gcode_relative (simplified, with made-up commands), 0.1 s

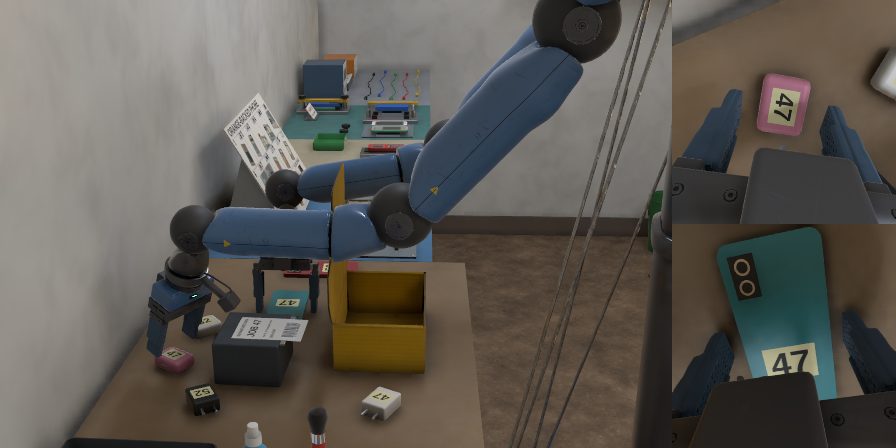R 585 37 15, -3 17 -99, 98 22 0, 94. L 693 287 55, 32 -12 -94, -34 -94 0, 68. Base. Camera 32 1414 715, 29 -89 -34, -95 -30 -2

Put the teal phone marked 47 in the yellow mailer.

T1 G91 G1 X0.0 Y0.0 Z0.0 A0.0 B0.0 C0.0 S58.0
T2 G91 G1 X-0.3 Y-0.3 Z-5.7
